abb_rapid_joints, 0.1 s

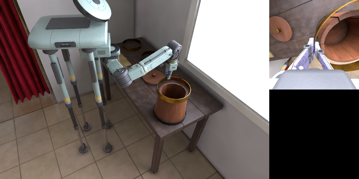R joints 83 105 -68 104 115 -104 20, 620 -193 253, 0 8 -100, 14 -99 -8, 2. Torso joints 600. Base. Camera 293 -1200 1103, 7 72 -69, 100 -8 1
MoveAbsJ [83.0,105.2,-68.5,104.0,114.8,-104.3,19.7], vmax, fine, tool0;
g_MoveTo 1.6;
Set_torso [600.4];
Set_base [0.0,0.0,0.0];

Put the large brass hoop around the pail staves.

MoveAbsJ [84.0,103.9,-71.1,107.8,111.9,-101.1,20.6], vmax, fine, tool0;
g_MoveTo 0.0;
